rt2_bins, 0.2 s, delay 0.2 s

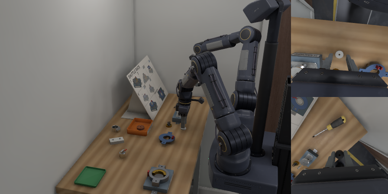R 346 -455 999, 0 0 -100, -61 -80 0, 26. L 353 -135 883, 0 0 -100, -8 100 0, 44. Base. Camera -4 1431 1737, 32 -86 -40, -94 -34 0

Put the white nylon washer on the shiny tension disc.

0 128 128 128 128 128 128 215 128 128 122 128 128 128 154 128 128 128
